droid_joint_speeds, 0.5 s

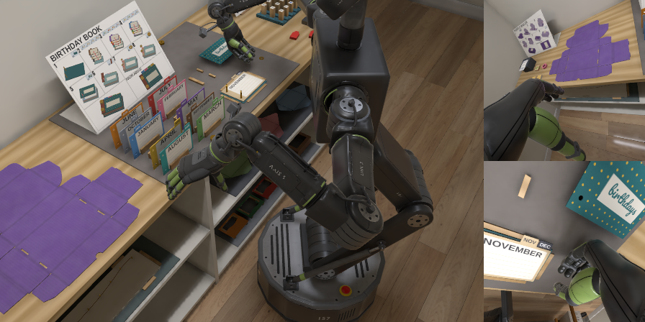R joints 82 77 -100 85 -82 101 -126, 292 -454 868, -74 49 -45, 16 -52 -84, 16, tips 15 31 124, 21 62 125, 4 62 125, -13 63 121, -27 64 110. L joints 91 88 -61 119 85 -84 31, 402 389 1098, 0 0 -100, -100 0 0, 96, tips 15 12 123, 21 -106 124, 4 -106 125, -13 -107 122, -28 -104 102. Torso joints 395. Base. Camera 274 1145 1990, 2 -69 -73, -100 -2 -2

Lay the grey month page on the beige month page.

[0.28, -0.03, 0.26, 0.65, -0.36, -0.10, 0.56, 0.83, 0.000, 0.000, 0.000, 0.000, 0.000, 0.000, 0.000, 0.000, 0.000, 0.000, 0.000, 0.000, 0.000, 0.000, 0.000, -0.01, 0.00, -0.01, 0.01, 0.00, 0.01, 0.00, 0.00, 0.000, 0.000, 0.000, 0.000, 0.000, 0.000, 0.000, 0.000, 0.000, 0.000, 0.000, 0.000, 0.000, 0.000, 0.000, 0.003, 0.000, 0.000, 0.000]
